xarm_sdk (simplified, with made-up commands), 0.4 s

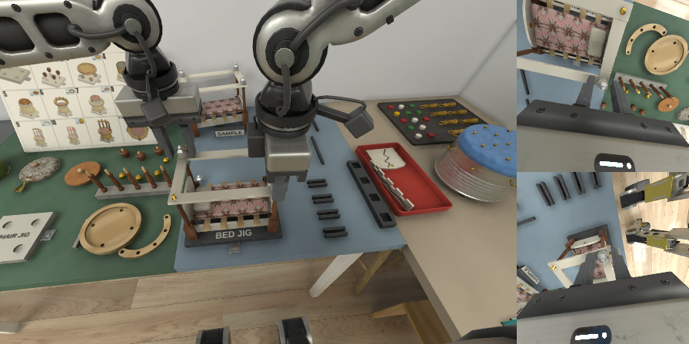R 323 -63 174, 0 0 -100, -100 6 0, 30. L 424 107 174, 0 0 -100, -1 100 0, 30. Base. Head -6 49. Camera 118 -9 444, 66 -7 -75, -11 -99 0
right.set_servo_cartesian([322.7, -62.8, 174.1, 179.9, 0.1, -93.7])
right.set_gripper_position(235)
left.set_servo_cartesian([424.3, 106.5, 173.8, 180.0, 0.0, -179.6])
left.set_gripper_position(235)
base.move(0.0, 0.0, 0.0)
head.move(-6.4, 48.7)

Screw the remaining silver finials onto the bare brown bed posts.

right.set_servo_cartesian([326.5, -65.2, 202.2, 179.9, 0.1, -92.1])
left.set_servo_cartesian([424.8, 106.6, 204.2, 180.0, 0.0, -178.3])
base.move(0.0, 0.1, 0.0)
